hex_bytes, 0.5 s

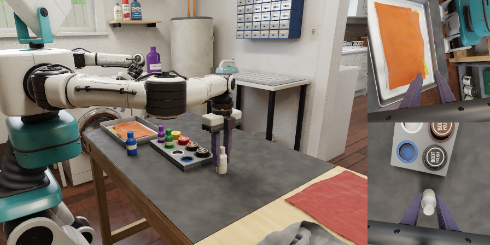R 115 406 816, 0 100 0, 82 0 57, 35. L -325 341 1277, -37 83 -42, -69 -55 -48, 32. Base. Camera 448, -1 31 95, 100 3 0

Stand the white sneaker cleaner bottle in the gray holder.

8097F4693800800800C07800800800800800800BF2800800800
